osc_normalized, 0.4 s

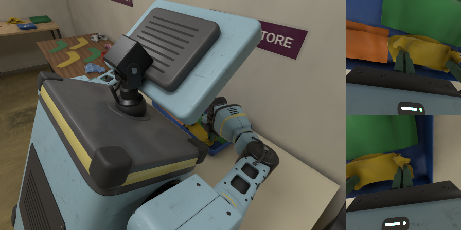R 554 57 40, 6 2 -100, -6 -100 -2, 3. L 564 198 40, 5 -5 -100, -7 -100 5, 3. Base. Camera -43 -326 714, 52 59 -62, 76 -65 2

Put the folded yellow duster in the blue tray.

[-0.022, 0.000, -0.067, -0.055, 0.009, 0.009, 0.93, -0.031, 0.001, -0.065, 0.063, -0.005, 0.019, 0.94, 0.000, 0.000, 0.000]
